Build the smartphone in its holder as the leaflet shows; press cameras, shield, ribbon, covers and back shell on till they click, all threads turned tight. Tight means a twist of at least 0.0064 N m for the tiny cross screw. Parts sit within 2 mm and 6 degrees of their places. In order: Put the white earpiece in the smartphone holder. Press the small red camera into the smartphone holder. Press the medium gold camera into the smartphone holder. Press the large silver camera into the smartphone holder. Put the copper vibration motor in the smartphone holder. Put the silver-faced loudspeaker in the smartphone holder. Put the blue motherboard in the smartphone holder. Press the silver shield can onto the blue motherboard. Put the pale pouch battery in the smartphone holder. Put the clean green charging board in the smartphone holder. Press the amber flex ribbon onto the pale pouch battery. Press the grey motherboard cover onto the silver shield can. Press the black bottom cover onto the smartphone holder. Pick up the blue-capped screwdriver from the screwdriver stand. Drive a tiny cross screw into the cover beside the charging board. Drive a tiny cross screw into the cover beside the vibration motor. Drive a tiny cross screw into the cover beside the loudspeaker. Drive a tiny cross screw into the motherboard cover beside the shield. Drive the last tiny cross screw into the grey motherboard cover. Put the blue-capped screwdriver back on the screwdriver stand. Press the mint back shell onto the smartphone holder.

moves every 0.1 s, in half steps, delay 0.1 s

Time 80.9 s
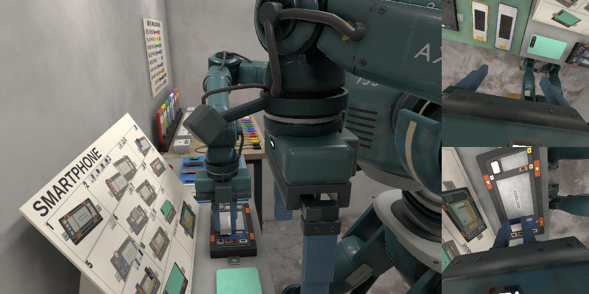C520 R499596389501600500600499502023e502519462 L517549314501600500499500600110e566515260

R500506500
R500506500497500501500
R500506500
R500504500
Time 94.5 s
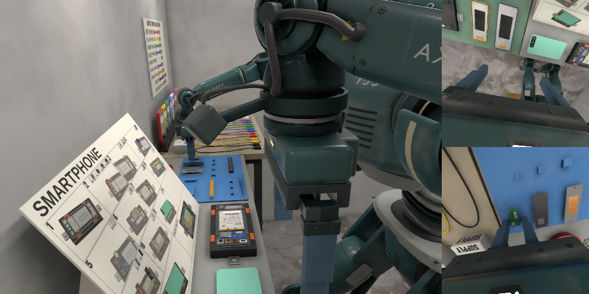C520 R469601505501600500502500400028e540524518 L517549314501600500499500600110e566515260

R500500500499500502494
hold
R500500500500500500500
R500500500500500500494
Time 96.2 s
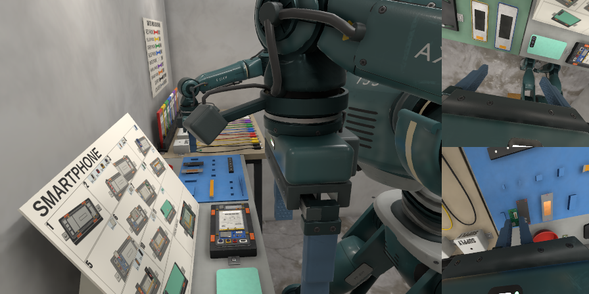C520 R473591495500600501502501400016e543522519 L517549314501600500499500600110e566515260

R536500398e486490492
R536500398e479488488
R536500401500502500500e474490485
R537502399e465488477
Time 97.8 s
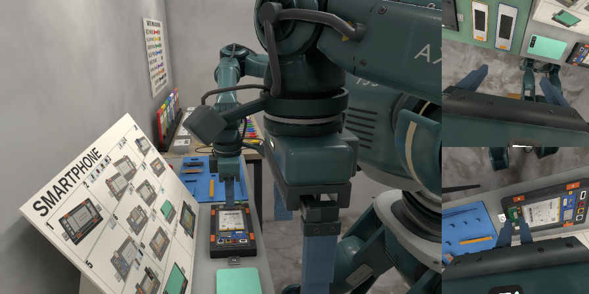C520 R502596414501600501502501400016e510516485 L517549314501600500499500600110e566515260

hold
hold
hold
R499502502
R499502502499502502500
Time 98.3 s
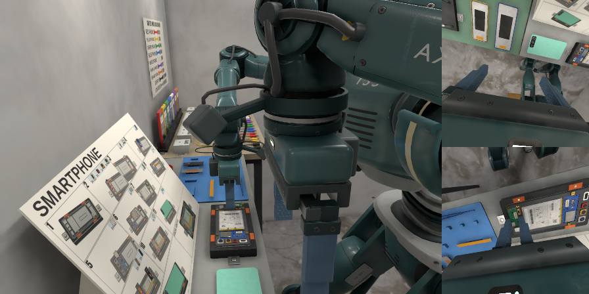C520 R502597414501600500502500400016e509517485 L517549314501600500499500600110e566515260

R499504502
hold
R500504500
hold
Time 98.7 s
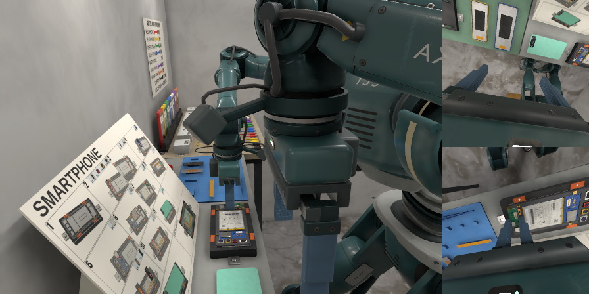C520 R501598414500600500501500400016e510517485 L517549314501600500499500600110e566515260

hold
hold
R496496500
R494494499
R498498499
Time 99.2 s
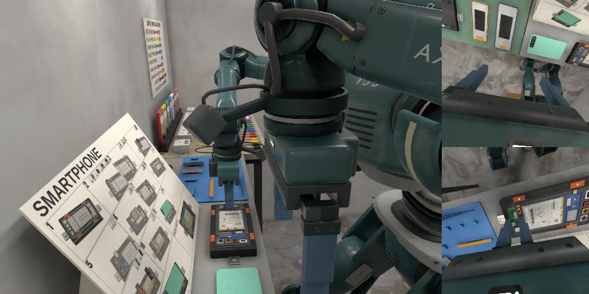C520 R501598414500600500501500400016e510517485 L517549314501600500499500600110e566515260

R504502500
hold
R502502501
hold
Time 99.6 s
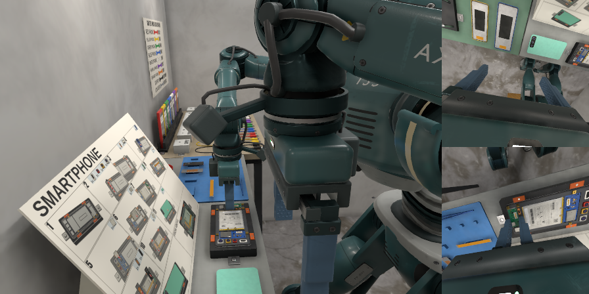C520 R501597414500600500501500400016e510517485 L517549314501600500499500600110e566515260

R500502500
hold
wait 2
R500500500500498500510
R500500500500498500504
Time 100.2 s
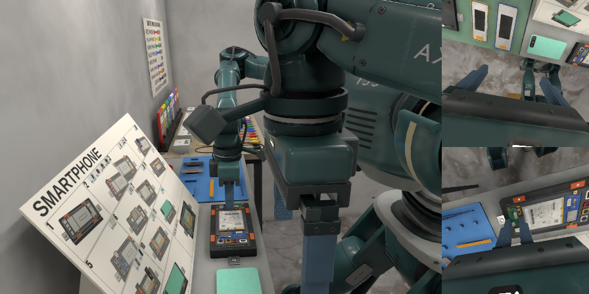C520 R501598414500600500501500400016e510517485 L517549314501600500499500600110e566515260

hold
R500502496
hold
hold
R501492498498502499500
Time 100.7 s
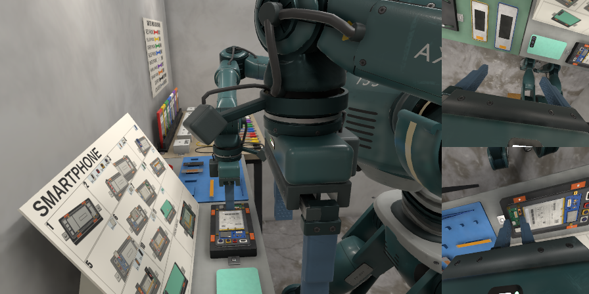C520 R501598414500600500502500400020e510517485 L517549314501600500499500600110e566515260

R500480500498498499500
R496470511498484499500
R490466524500466500497
R485476540500444500500
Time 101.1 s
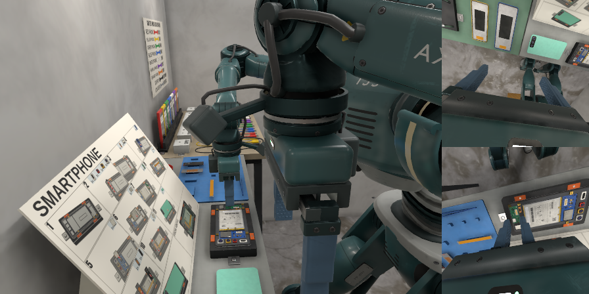C520 R501594415500600499506499400020e511516487 L517549314501600500499500600110e566515260

R480492553500426500500
R478500559500420500500e532502547
R478500559500418500500e533502543
R477498558500418500500e532506540
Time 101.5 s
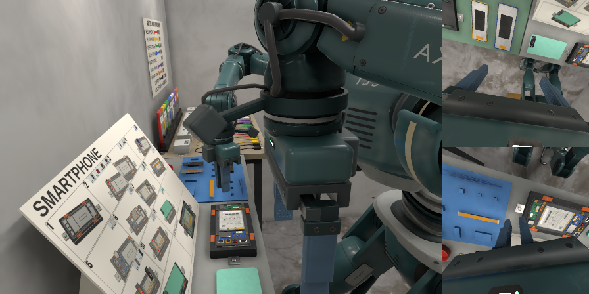C520 R497591426501600499554499416017e517516497 L517549314501600500499500600110e566515260

R478500557500418500500e531508537
R478502557499418502500e532506533
R478506557499420502500
R481516547502434501500
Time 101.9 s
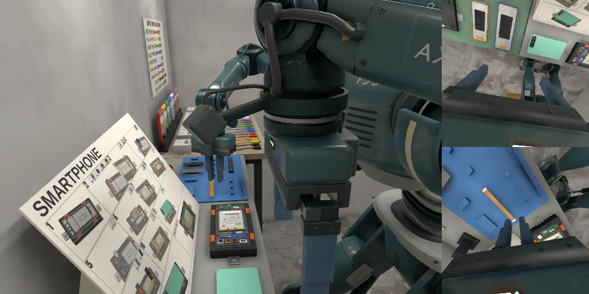C520 R492591439501600498593499464017e524517505 L517549314501600500499500600110e566515260

R487528534502450501500
R493530519500472500500
R499524506
R500514500
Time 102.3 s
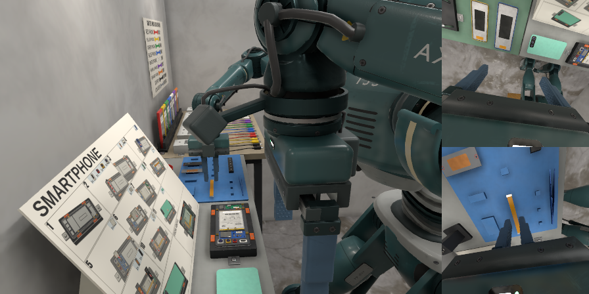C520 R489595447501600499600499500017e528520509 L517549314501600500499500600110e566515260

hold
hold
hold
R501510498
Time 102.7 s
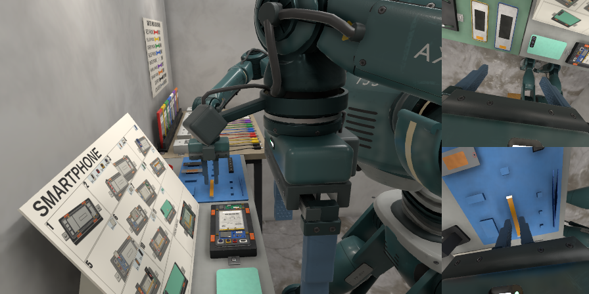C520 R489598447501600499600499501017e528521509 L517549314501600500499500600110e566515260

R499520497501500498500
R498520499
R498512499
hold
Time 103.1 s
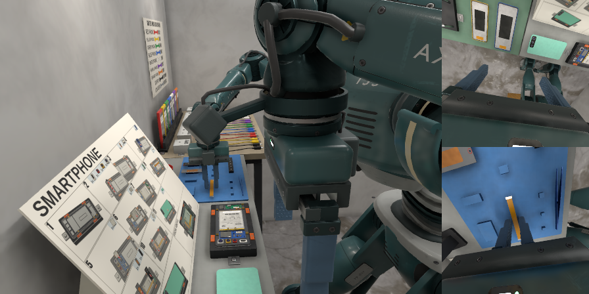C520 R489601447502600499600498501017e526522508 L517549314501600500499500600110e566515260

hold
R500500500500500500494
hold
hold
R500500500500500500497
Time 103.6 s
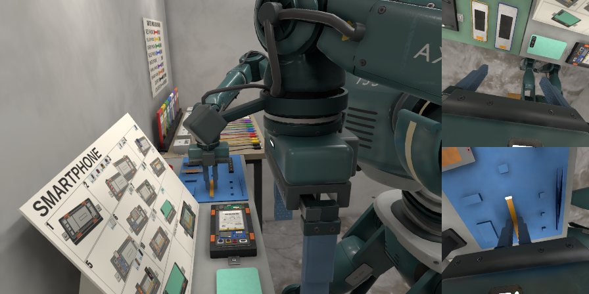C520 R489602447502600499600498501011e526523508 L517549314501600500499500600110e566515260

hold
R500500500500500500497
hold
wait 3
R500488500502500501500
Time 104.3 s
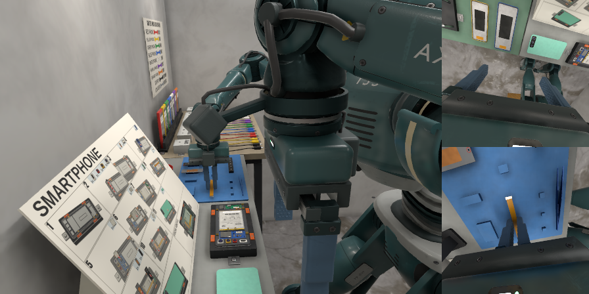C520 R489602447502600499600498501009e526523508 L517549314501600500499500600110e566515260

R501474498
R507456485
R512446468e491470488
R524462437
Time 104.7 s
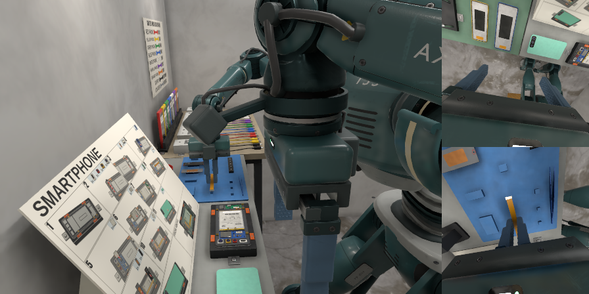C520 R490595444501600500600499501009e527520508 L517549314501600500499500600110e566515260

R531488414
R536500401
R537500399
R536500401e449490418
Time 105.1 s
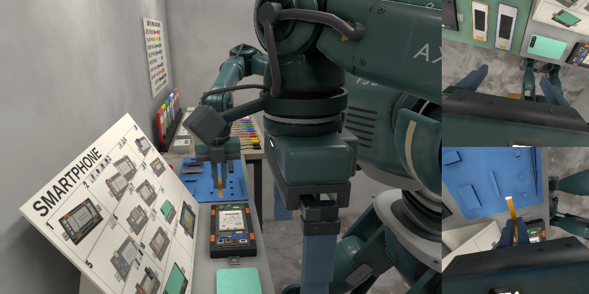C520 R497591425501600500600499501009e517517497 L517549314501600500499500600110e566514260

R535502402
R533508410
R526514425
R514520457499500502500
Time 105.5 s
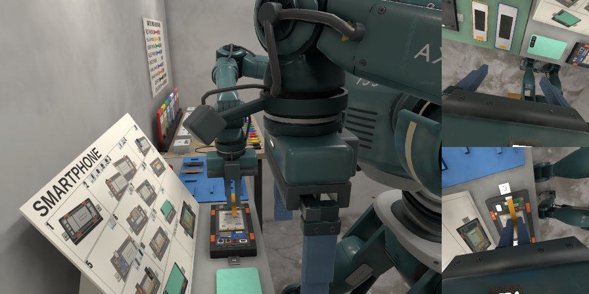C520 R504592406501600500600499501009e507516479 L517549314501600500499500600110e566515260

R504524486
R500516500
hold
R500500500
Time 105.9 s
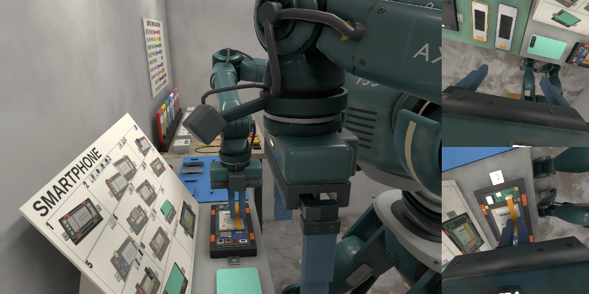C520 R506596401501600500600499501009e504518473 L517549314501600500499500600110e566515260

hold
hold
R500502500498500499500
R500504500496500500500
R500504500
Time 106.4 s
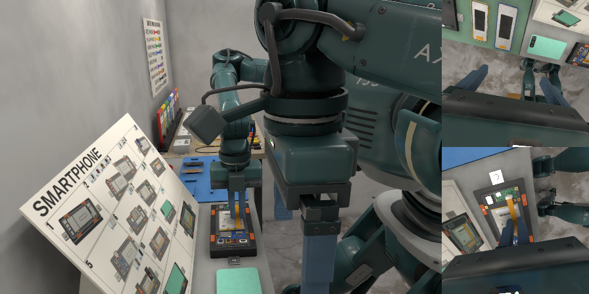C520 R506596401501600499600499501009e504518473 L517549314501600500499500600110e566515260

R500504500
R500504500
R500504500
hold
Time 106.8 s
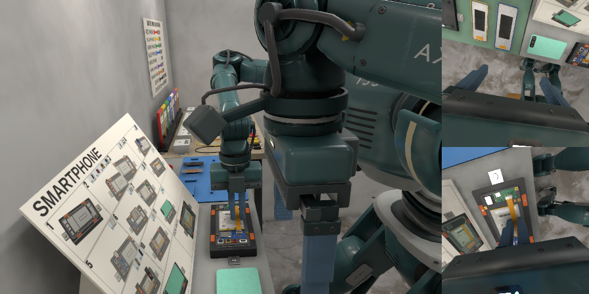C520 R506597401501600498600499501009e505519474 L517549314501600500499500600110e566515260

hold
R500500500500500500505
hold
hold
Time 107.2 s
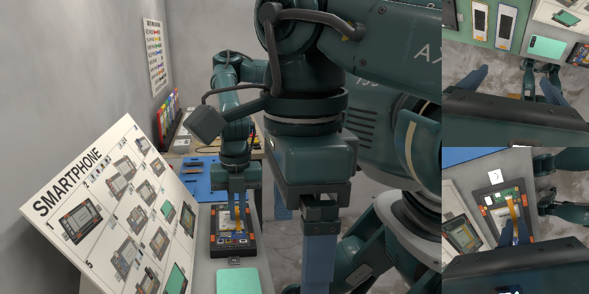C520 R506597401501600498600499501014e504519474 L517549314501600500499500600110e566515260

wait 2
R500494500
R500488500500500500486
R500490500503500499500
hold
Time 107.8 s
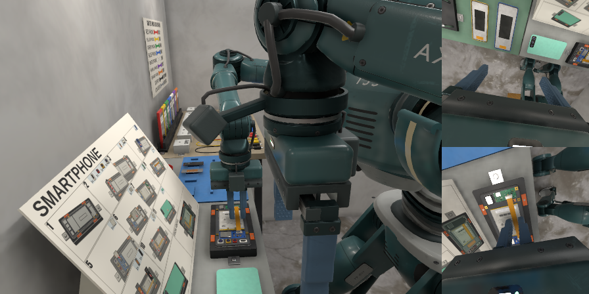C520 R506596400501600498600499501014e505519474 L517549314501600500499500600110e566515260

hold
R500502500502500501500
R500506500
R500508500
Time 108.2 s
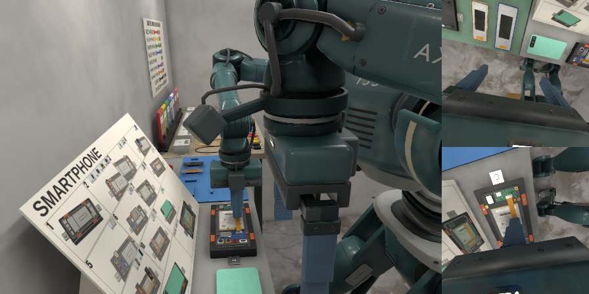C520 R506596401501600499600499501000e504518473 L517549314501600500499500600110e566515260

R501512503
R501512503
R502512501
R503514502
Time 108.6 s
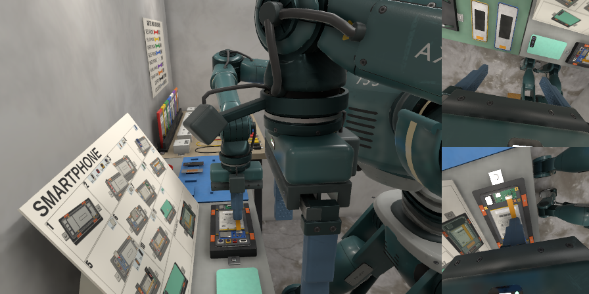C520 R506597401500600500600500501000e504519473 L517549314501600500499500600110e566515260

R503514502
hold
R502508501
R500502500
R500500500
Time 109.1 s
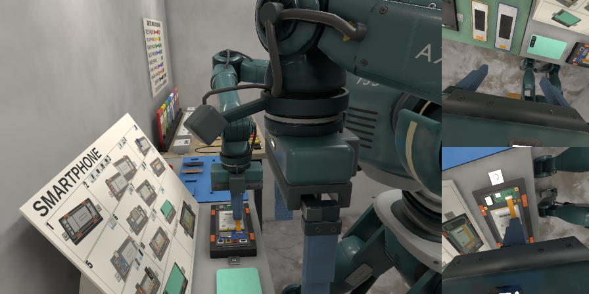C520 R506597401500600500600500501000e504519473 L517549314501600500499500600110e566515260

hold
hold
R500490500498498499500
R498478503498498499540
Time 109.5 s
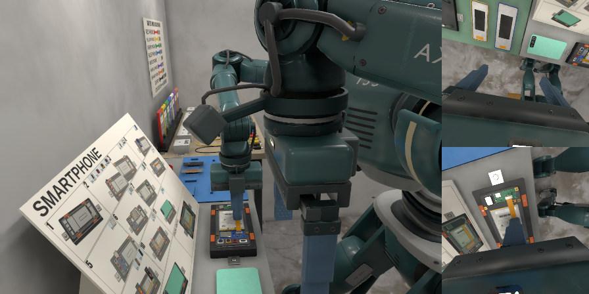C520 R506597401501600500600499501000e504519473 L517549314501600500499500600110e566515260

R492470525500500500540
R486470550501500498540e522478546
R476482574500500500540
R471494592500500500540
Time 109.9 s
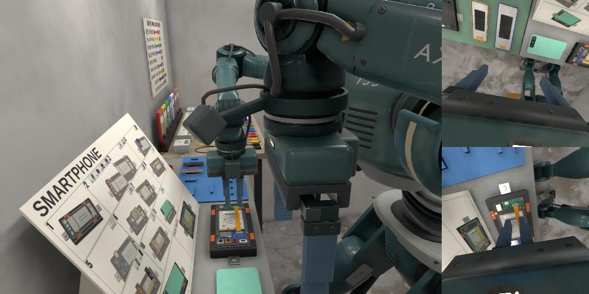C520 R504592406501600499600499502016e507516479 L517549314501600500499500600110e566515260

R469500598500500500540
R467500597500500500540
R465500598501500498539
R461500596e550500556
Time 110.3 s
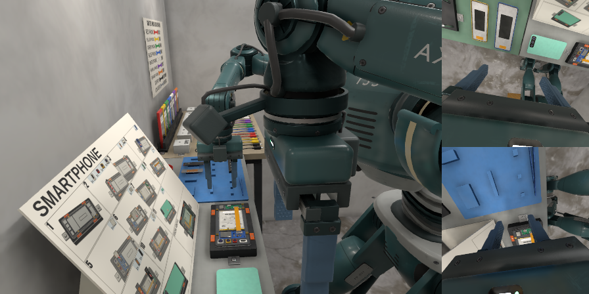C520 R496591430501600499600499502057e518517498 L517549314501600500499500600110e566515260

R457502595
R454500592
R452500592
R450500591
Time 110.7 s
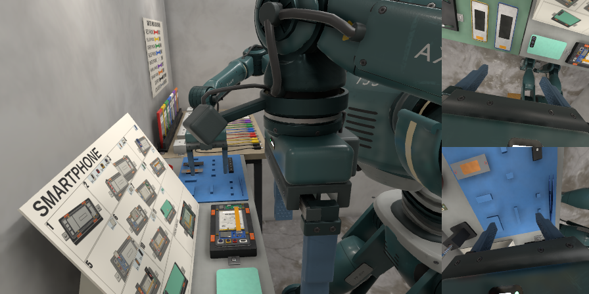C520 R488591449502600499600498502082e529518509 L517549314501600500499500600110e566515260

R448500590
R449502586
R456514577
R467526559e500504500
